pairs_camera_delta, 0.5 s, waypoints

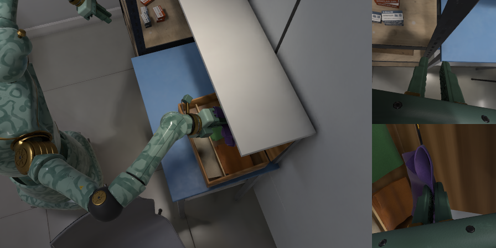R 125 -7 1042, 78 -5 62, 51 -51 -69, 5. L -309 -421 1207, 60 29 75, 12 89 -44, 19. Base. Camera 1144, 0 -40 -92

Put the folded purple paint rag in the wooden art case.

R: position x=+38 y=-6 z=+20 rotation rx=-0.7 ry=-1.4 rz=+0.7 grip=-5 | L: position x=+0 y=+0 z=+0 | base forward=+0 left=+0 turn_left=+0.0
